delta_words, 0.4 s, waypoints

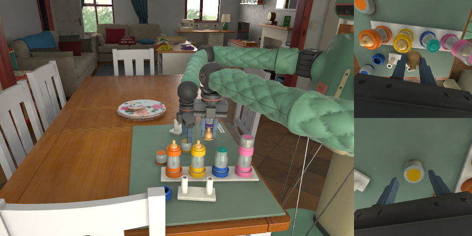R 50 534 1011, 0 100 0, 25 0 -97, 67. L 117 416 811, 0 100 0, 100 0 -9, 28. Base. Camera 1393, 0 40 91, 100 -1 0

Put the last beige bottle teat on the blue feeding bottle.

R right 0 tipaway 0 L right 55 down 36 away 16 ccw 16 close 3 B500500500
